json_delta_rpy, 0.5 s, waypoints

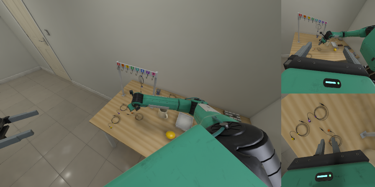R 578 -220 145, 40 1 -92, 15 -99 6, 24. L 474 229 466, 13 -98 -15, -97 -16 18, 110. Base. Head -29 44. Camera 127 -39 781, 63 -35 -69, -48 -88 0

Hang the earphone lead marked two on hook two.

{"right": {"position": {"x": -19.2, "y": -1.0, "z": -58.6}, "rotation": {"roll": 2.6, "pitch": 0.6, "yaw": -3.3}, "grip": 0.21}, "left": {"position": {"x": 0.5, "y": 0.0, "z": -0.2}}, "base": {"forward": -0.1, "left": -0.3, "turn_left": 0.1}, "head": {"pan": 0.2, "tilt": -0.1}}
